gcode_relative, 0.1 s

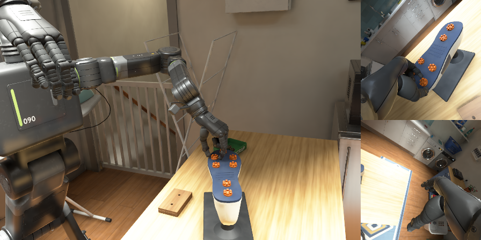R 441 -152 1359, 0 0 -100, 100 0 0, 96, tips 15 -12 123, 21 106 124, 4 106 125, -13 107 122, -28 104 102. L 456 327 1017, 0 0 -100, -99 -11 0, 16, tips 16 -26 124, 15 -69 125, 6 -44 70, -10 -41 62, -21 -40 56. Base. Camera 949 -421 1480, -60 72 -35, 78 62 -6

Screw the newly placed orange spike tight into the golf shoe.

T2 G91 G1 X0.4 Y0.4 Z0.2 A0.1 B-0.2 C11.1 S15.6
T2 M100 (middle) 0.0 -0.5 1.4
T2 M100 (ring) 0.1 0.1 1.5
